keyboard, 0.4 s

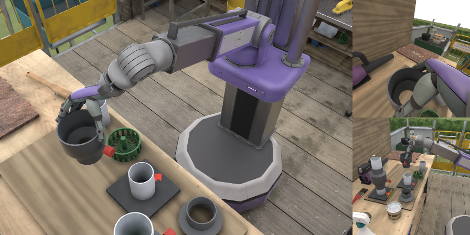R -237 654 542, -22 87 -44, -89 0 45, 93, tips 15 -13 121, 23 109 117, 4 107 122, -12 103 120, -28 97 100. Base. Camera 1779, 0 75 66, 100 0 0

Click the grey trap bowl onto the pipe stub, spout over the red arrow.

> d26 r14 s10 q16 x2 thumb 0 -1 0 index -1 -1 0 middle 1 -1 0
